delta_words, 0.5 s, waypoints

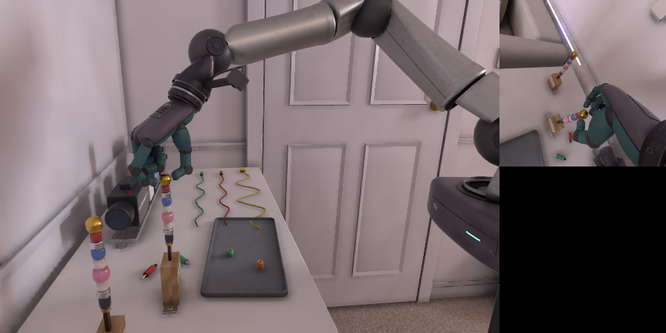R -139 186 527, 0 100 2, -72 2 -69, 15, tips 17 26 106, 17 68 107, 6 44 74, -10 41 66, -21 40 59. Base. Camera 401, 0 28 96, 100 0 0

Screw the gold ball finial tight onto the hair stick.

R left 1 up 1 near 1 tipnear 1 ccw 56 tipright 1 close 7t501505500i501495500m500500500r500500500l501500499 B500500500
